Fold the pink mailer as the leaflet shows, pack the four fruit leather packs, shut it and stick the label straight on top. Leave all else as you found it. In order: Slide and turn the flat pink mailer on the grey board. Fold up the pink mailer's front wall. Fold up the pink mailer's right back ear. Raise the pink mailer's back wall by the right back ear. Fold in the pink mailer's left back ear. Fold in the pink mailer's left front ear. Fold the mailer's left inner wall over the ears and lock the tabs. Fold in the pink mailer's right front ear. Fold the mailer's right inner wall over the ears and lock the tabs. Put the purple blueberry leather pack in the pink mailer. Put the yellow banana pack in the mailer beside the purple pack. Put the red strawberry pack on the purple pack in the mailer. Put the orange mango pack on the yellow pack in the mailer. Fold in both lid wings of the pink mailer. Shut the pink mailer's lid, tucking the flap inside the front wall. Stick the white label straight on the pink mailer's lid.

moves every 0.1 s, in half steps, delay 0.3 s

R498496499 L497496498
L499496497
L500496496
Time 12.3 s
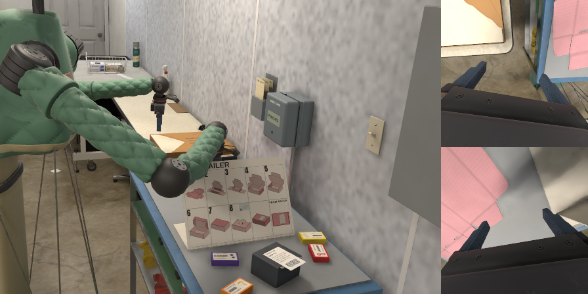C519 R499688696500600500506500400110e463633574 L429674832500600500506500400110e304635838

R498498496 L504496493
L509498489501500498500
L512498486
L515498481499500497500
L519496479500500496500
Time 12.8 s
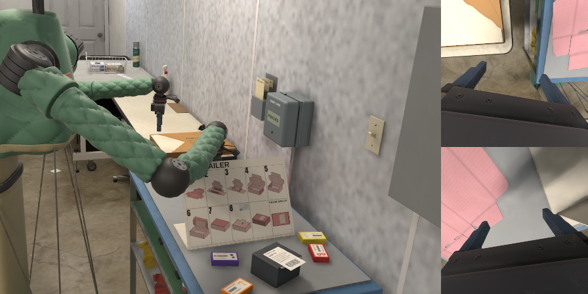C519 R499688696500600500506500400110e463633574 L430674832500600500506500400110e305635838

L523496476
L525498473502498497500
L530496469500498496500
L532496465500498496500e540500511
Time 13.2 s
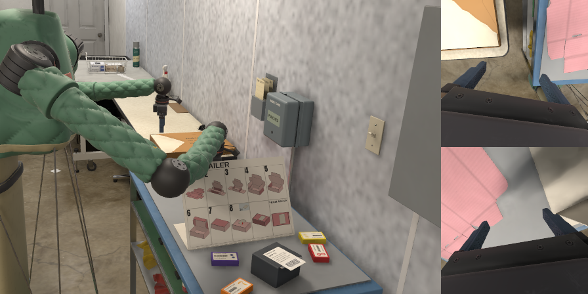C519 R499688696500600500506500400110e463633574 L434674828502600500506500400110e309636839

L533496463500500496500e544498512
L534494462500500496500e545500510
L535492460501498494500e545500510
L537492456501498494500e550498510
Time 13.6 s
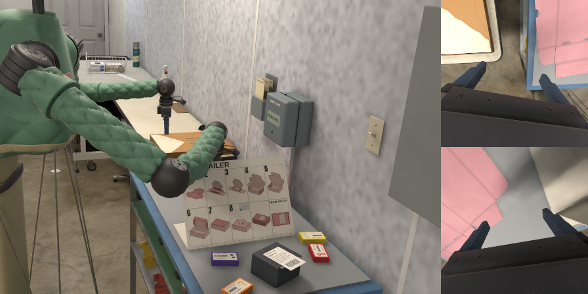C519 R499688696500600500506500400110e463633574 L441675822504600501508501400110e314636840

L537492456500498493500e550498510
L538490455500498493500e552496509
L538490455501498494500e555496509
L537488452502498492500e555494509
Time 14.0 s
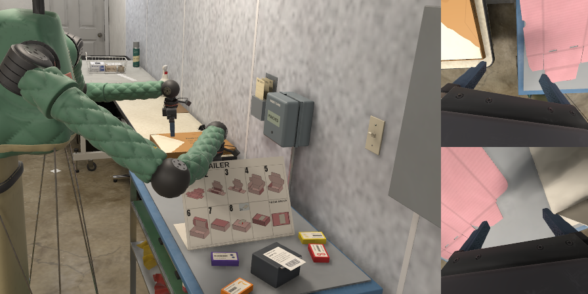C519 R499688696500600500506500400110e463633574 L450674812508600502509501400110e325635843

L534488453502498492500e552494509
L533488454502498492500e552490509
L532486456500498493500e551488508
L529486457500498493500e550488506
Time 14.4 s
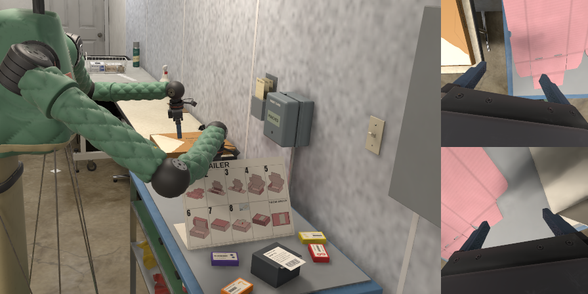C519 R499689696500600500506500400110e463633574 L458673803513599504510502401110e335633845

L527486458502496492500e550488506
L526486459502496492500e549486507
L523486460501496491500e547484506
L521486464502496492500e544482507
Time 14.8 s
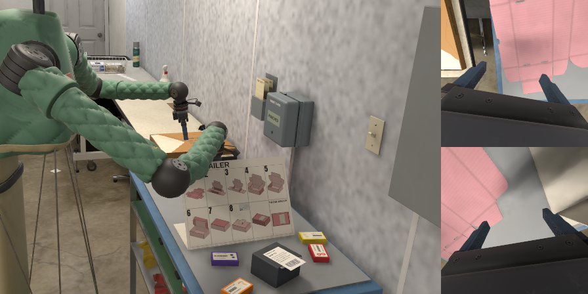C519 R499688696500600500506500400110e463632574 L466670793518598505513503401110e345628848

L519486467501496494500e545480505
L515488470500494493500e542480503
L514488471501494491500e536478505
L510488474502494492500e536478505
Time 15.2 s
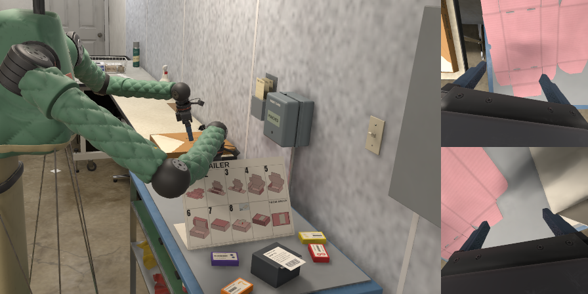C519 R499688696500600500506500400110e463633574 L471668785524597508516504401110e354623850

L508488477501494494500e535478504
L506490481501494494500e533478503
L507490483501494494500e529476505
L506490485500494493500e529476503
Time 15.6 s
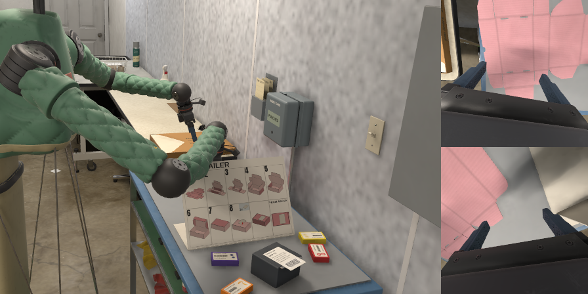C519 R499688696500600500506500400110e463633574 L475666780528595510521504402110e360616852

L503490488500494496500e523478504
L499490490500494496500e521478503
L501492491500494496500e519480504
L500494493500494496500e516482505
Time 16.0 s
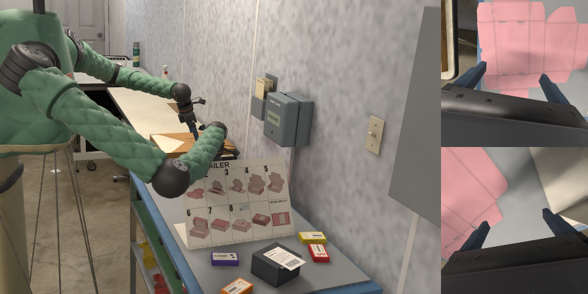C519 R499688696500600500506500400110e463633574 L477665777532594512526503404110e365609854

L498494496500494496500e514480504
L497494498500494496500e512482503
L497494498500494496500e512484503
L497496498500494496500e513486501
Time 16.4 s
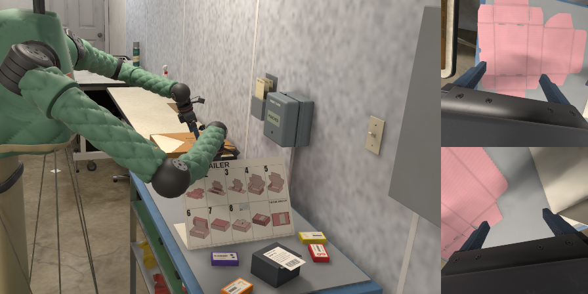C519 R499689696500600500506500400110e463633574 L477664775535593514531503405110e367603855

L497494498499496497500
L497494498499496497500e508488502
L496496500499496497500e511484502
L496494500499496497500e509490501
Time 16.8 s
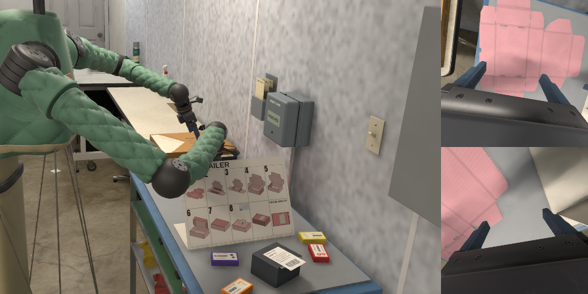C519 R499688696500600500506500400110e463633574 L477664776537592516535502406110e368599856

L496496500499496497500e507494500
L496496500
L496496500500498500500
L497498498500498500500
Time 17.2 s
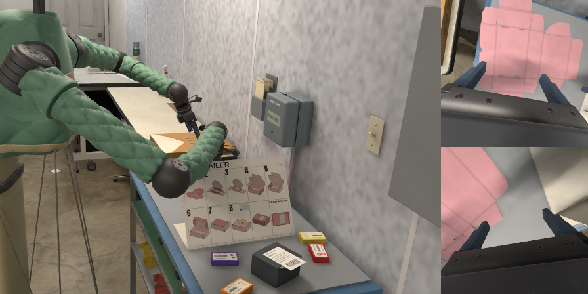C519 R499688696500600500506500400110e463633574 L476663776538591516538501407110e369596857

hold
hold
hold
hold
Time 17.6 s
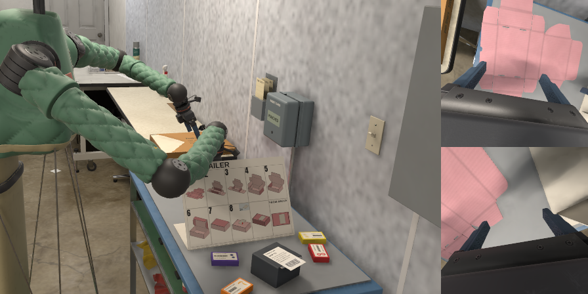C519 R499688696500600500506500400110e463633574 L476663776538591517539500408110e369595857

L497496498
L495494497
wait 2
R499490497
R498458499
R498430499
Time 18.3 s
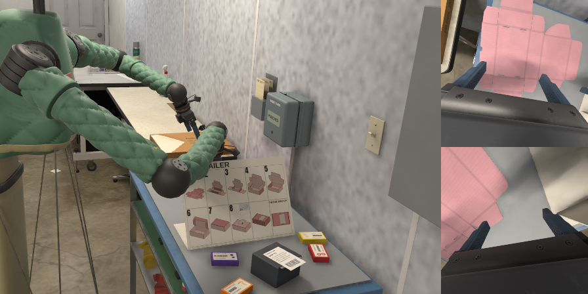C519 R499688696500600500506500400110e463633574 L476663776538591517539500408110e368595857

R497448498
R498480496
L498496496
hold
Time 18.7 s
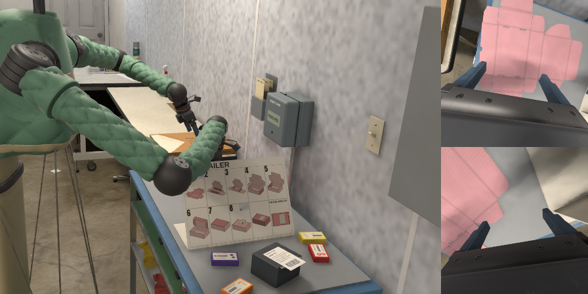C519 R499679696500600500506500400110e465629574 L476663776538591517539500408110e368595857

R498498499
hold
R497496498
R495494497
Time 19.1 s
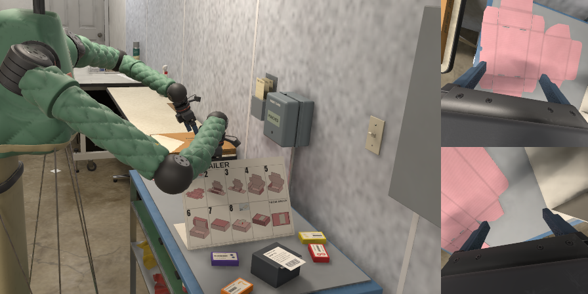C519 R499679696500600500506500400110e465629574 L476663776538591517539500408110e369595857

hold
hold
hold
B499501500
B498505498
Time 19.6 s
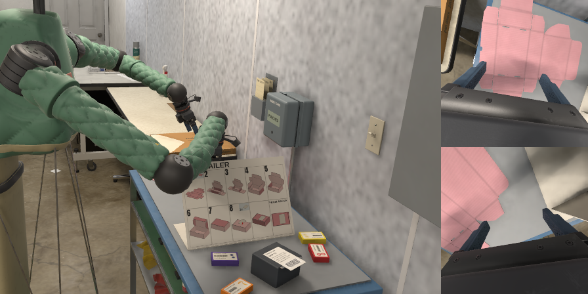C519 R499678695500600500506500400110e465629574 L476663776538591517539500408110e368595857

B495510496
B492516495
B490522493
B487526491
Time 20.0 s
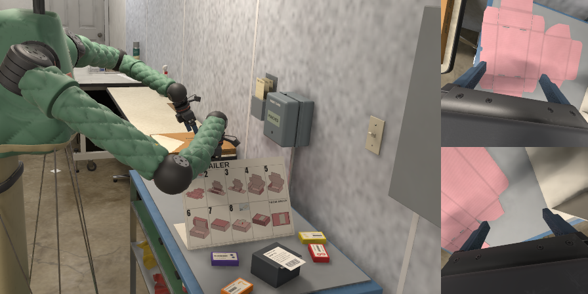C519 R498678696500600500505500400110e463629575 L475663777538591516539500408110e368594859

B485530490
B482536489
B481540488
B480542486
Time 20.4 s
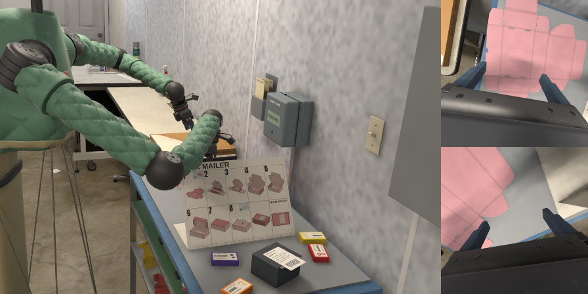C519 R493678702500600500503500400110e458629580 L472663783539591516537500407110e367594866

B478545485
B477547485
B477548485
B475552484
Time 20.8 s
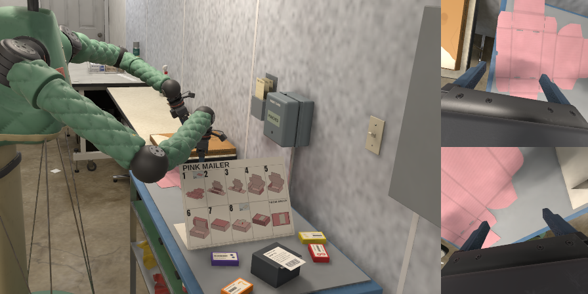C519 R484678714500600500499500400110e441629596 L467663796539591514533500405110e366594885

B475551484
B475551483
B477549484
B477548485
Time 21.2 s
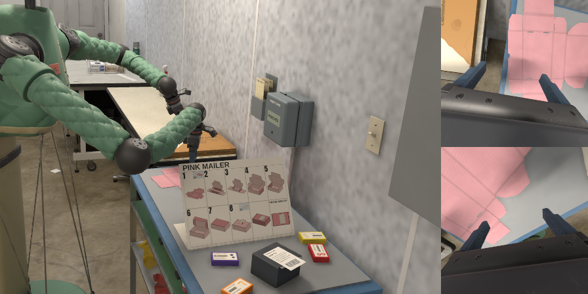C519 R476678726500600500494500400110e430629607 L462663809540591512529500404110e365595899

B478545486
B480542486
B480541487
B482537488
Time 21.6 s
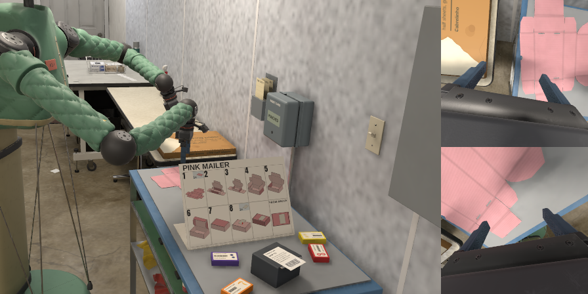C519 R466678742500600500489500401110e412629627 L457663825541591510523500403110e365595923

B485531490
B487526491
B489522493
B492517495
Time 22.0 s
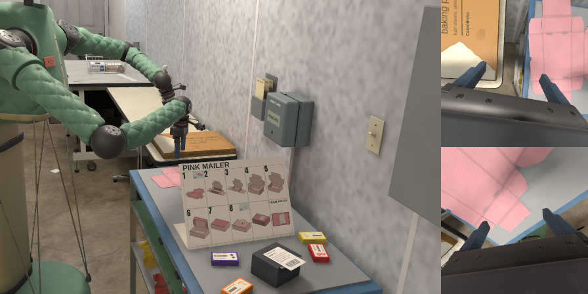C519 R460678752500600500485500401110e402629639 L454663836541591508520500402110e366595937

B495512496
B497506498
hold
hold
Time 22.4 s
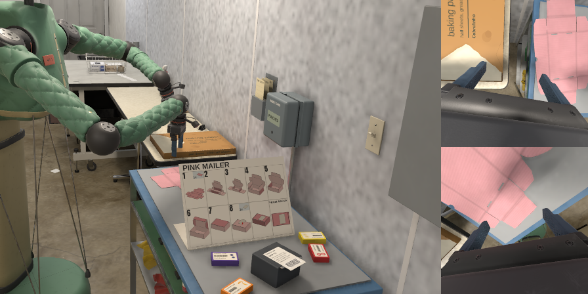C519 R457678757500600500484500401110e397629646 L453663841541591508518500402110e367595943

hold
hold
hold
L517510486508524507460
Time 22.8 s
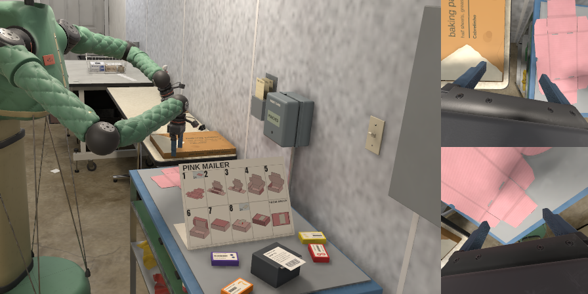C519 R457678757500600500484500401110e397629646 L453663841541591508518500402110e366595944

L539524470515550513500
L547530462519558514500
L547528464519558514500
L544528465519556514500
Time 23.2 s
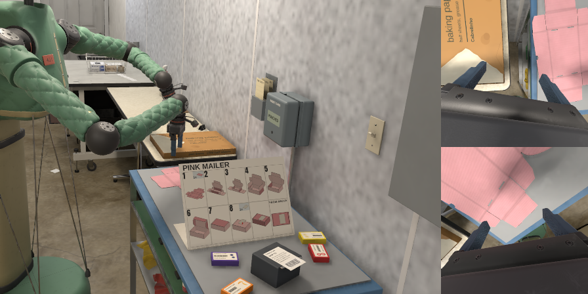C519 R457678758500600500484500401110e397629646 L457666838538592506499506400110e371598941

L542526467517556514500
L542526465515558513500e558520455
R496496499 L544528465513560512500
L547528464511562512500
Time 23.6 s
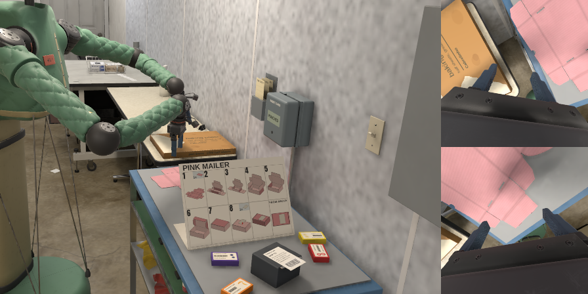C519 R457678757500600500484500401110e397629646 L466672832530595504461516409070e379603935

L544528465509560511500
L544528465511560512500
L546528466511560512500
L546526466507562511500
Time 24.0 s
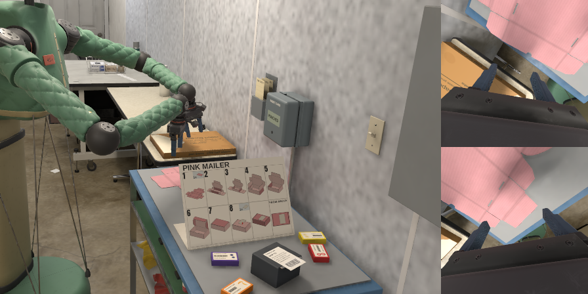C519 R457678757500600500484500401110e397629646 L478680823521598501420517442070e392607924

L543526467503562511500
L544526467501560509500e551510442
L544528465501560509500
L544526465503562509500
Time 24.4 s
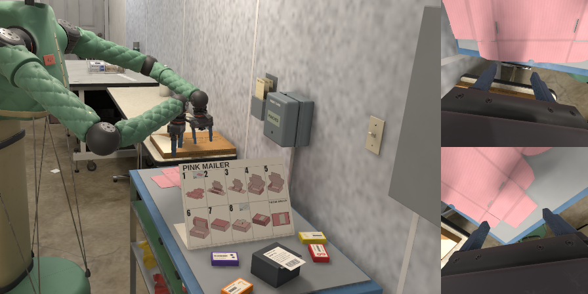C519 R457678757500600500484500401110e397629646 L488687816511599498402511486070e402610914

L542526467501562509500
L546526466498562508500
L546526466496560507500
L542526467494560506500
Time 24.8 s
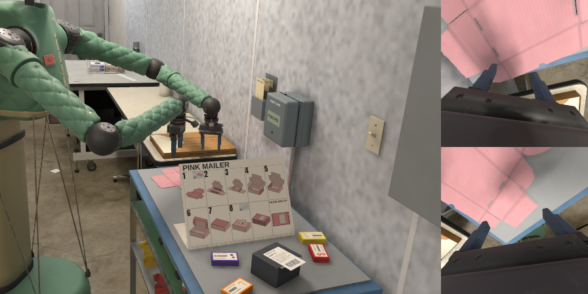C519 R457678757500600500484500401110e397629646 L499694809502600496405503532070e412612902

L542526467494560506500
L544528465494562506500e547514408
L542524467494558506500
L525512480497536503500
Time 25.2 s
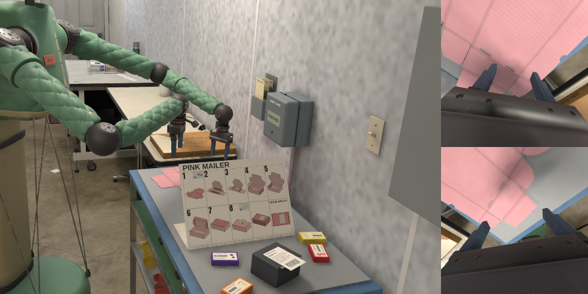C519 R457678757500600500484500401110e397629646 L509701802493600493429500571070e420615888

hold
L498496501
hold
L496498499499500502500
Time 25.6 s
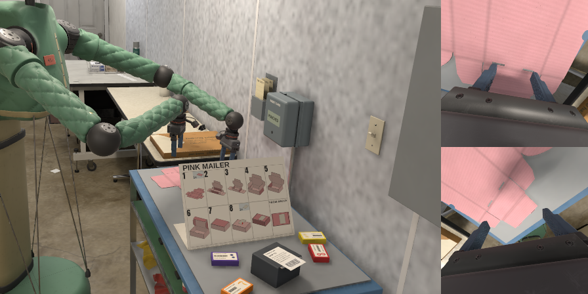C519 R457678757500600500484500401110e397629646 L515705798487599493452500588070e425616878

L495506496493500515500
L495514494485500527500
L494516494482500532500
L493516496482500530500
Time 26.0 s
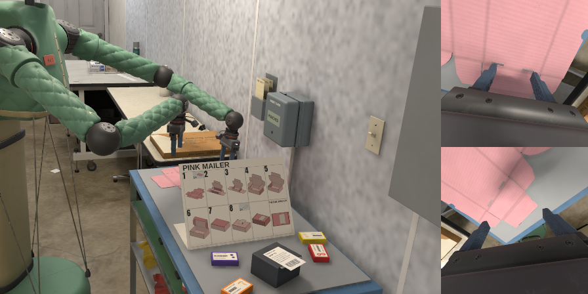C519 R457678758500600500484500401110e397629646 L515706798483598491452500588070e426617876

L493520496485500529500
L493526496489500522500
L493526496492500512500
L494520500
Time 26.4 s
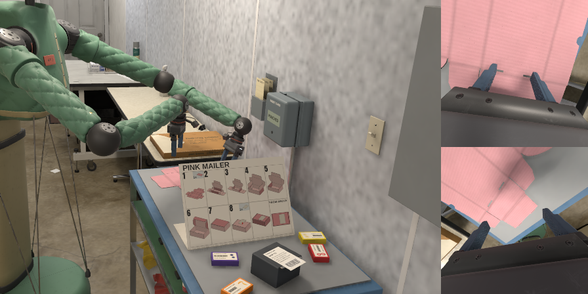C519 R457678757500600500484500401110e397629646 L514710797463591480452500588070e427621869

L496508499
hold
hold
hold
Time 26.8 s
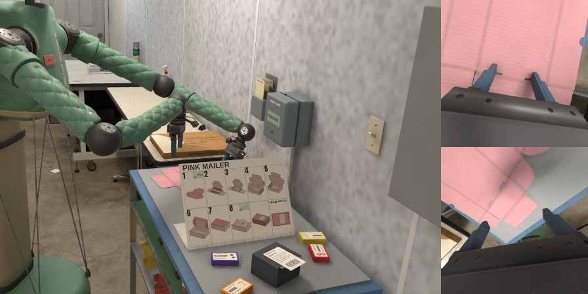C519 R457678757500600500484500401110e397629646 L514714797456586475452500588070e428625861

L496506499501500498464
hold
hold
hold
hold
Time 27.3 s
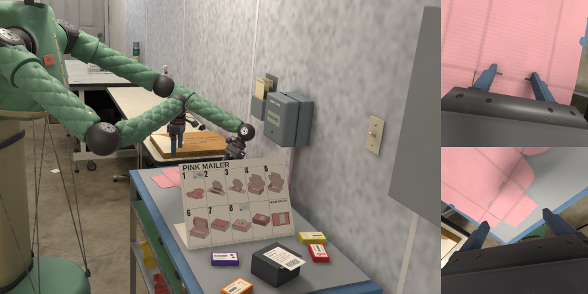C519 R457678757500600500484500401110e397629646 L514714797456586476452500588064e428625860

hold
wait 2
R498496499500500500480 L467504498500488500500
L435504499500476500500e470516562
R496496501 L421504497500472500500
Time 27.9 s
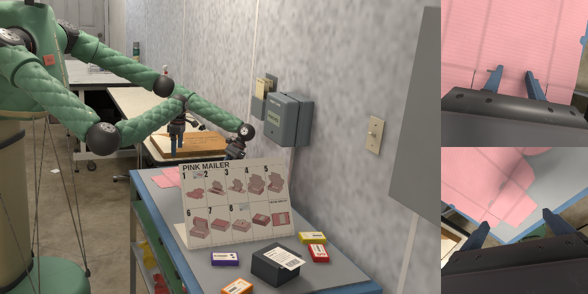C519 R457678757500600500484500401110e397629646 L514715797456586476452500588046e428625860

L419504490500472500500
R497498497 L420504482500470500500
L425504479500468500500
L423504478499466502500
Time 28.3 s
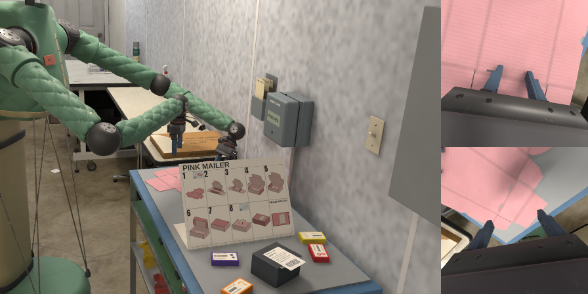C519 R457678758500600500484500401090e397629646 L500715796462587468436500577046e419627879

L425504479498466501500e461514547
L425504477498466499500e464510543
R497502497499498502500 L426504475499464498500e463512539
R497524491500492515500 L424504475500464500500e462512536
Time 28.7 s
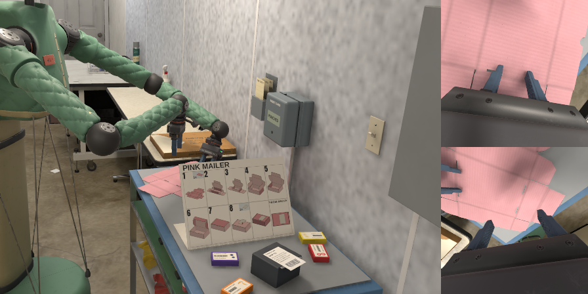C519 R457678757500600500484500401090e397629646 L486715792469587461421499561046e411629890

R495548484502486528500 L427506473498464499500e463512533
R494562479503484532500 L427506471500462500500
R494562479500482534500 L430506470500462500500
R494560479500482534500 L430506468500462500500
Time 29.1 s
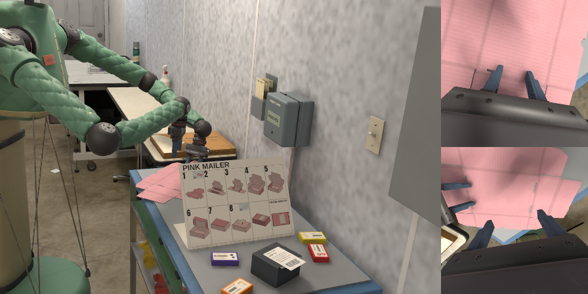C519 R457684756489599500489499401090e397630648 L470714787483587453406500535046e400629904

R496556480502482534500 L430506468500460500500
R494558477502482534500 L431506466499460498500
R493554481501482532500 L433506465498462499500
R496532486500490519500 L457506476501476498500
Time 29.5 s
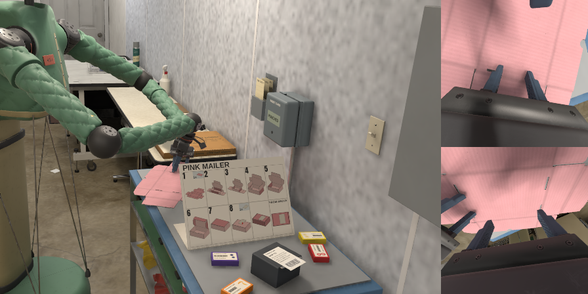C519 R456698751464593498503499400090e397635654 L456714781496587450400500506046e393631911

R497506495
R499498496
L497504497
hold
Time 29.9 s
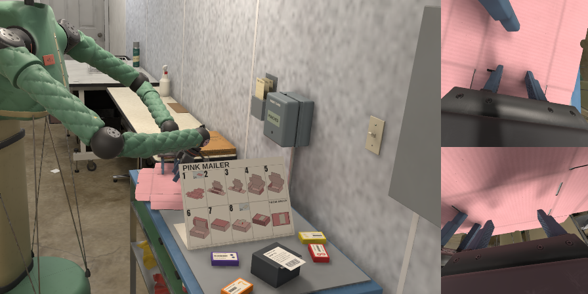C519 R455706749450586495511501401090e398637659 L447714777506586450401500488046e388634912

hold
L497504497500500500514
L497504497500500500510
hold
hold
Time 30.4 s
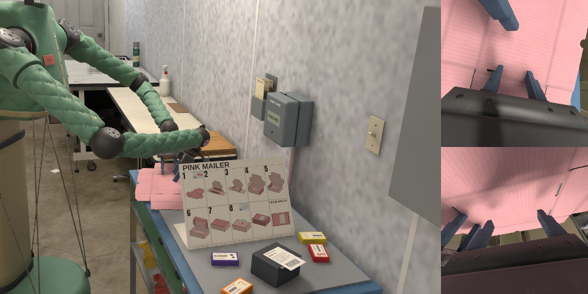C519 R456706749450587495511500401090e398637659 L447714777505586450401499488046e388634913

L493486496503490503500
L486450491507472511500
L474438484512454516500
R496496499 L453464475513442521500
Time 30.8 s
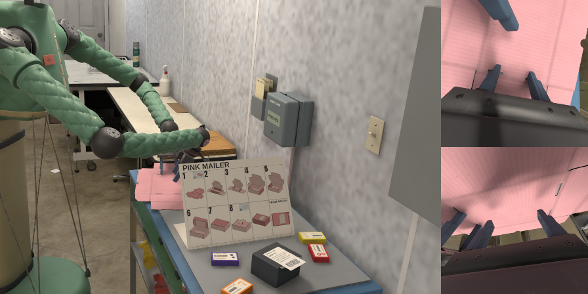C519 R456706749450587495511500401090e398637659 L447714777506587450401498485056e388634913

R495510496 L437492468514436523500
R493536496500504500500 L433500465514432523500e501552456
R493548496500506500500 L432504462514430523500e501556450
R495542496 L430506464514432523500
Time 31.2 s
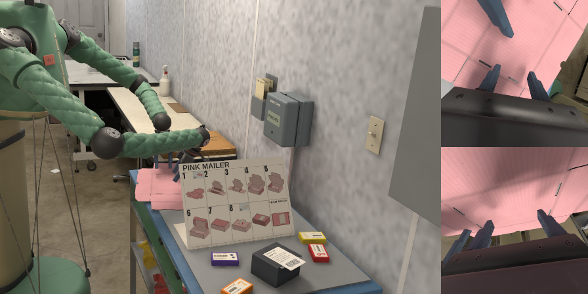C519 R455706749451587495511500401090e398638659 L438706772510592462417487446056e387639909

R497526497 L425504464514432523500
R496512499 L427502465514432523500
L426506463513430525500
L430506464514434523500
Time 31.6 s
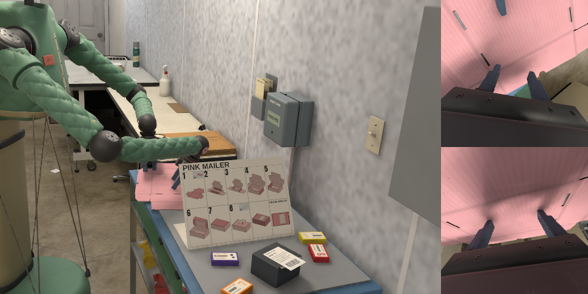C519 R455714748450587496509500400090e396641660 L423707764510597477457483411056e385651899

L444504470511448518500
L475500486506476508500
hold
hold
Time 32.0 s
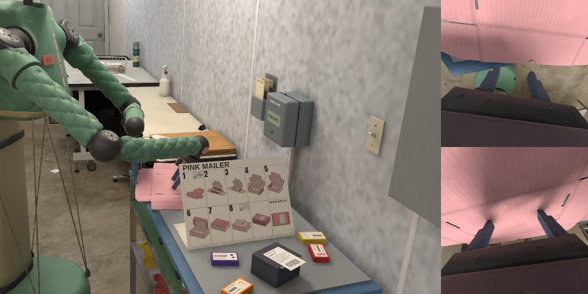C519 R455714748450587496509500400090e397641661 L408708757501599489506489401056e380665885

L498498499
hold
hold
hold
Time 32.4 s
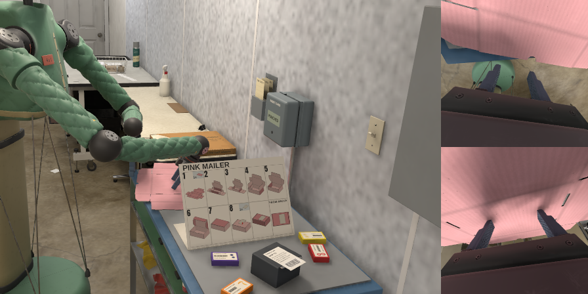C519 R455714748450586496509500400090e397641661 L407709757501599490508490401056e380666884

hold
L502530501500498494460e496502501
L508558500501496490460e487508502
L514548502501496490460e492506500
L518518501501498490460
L515502500501498482471
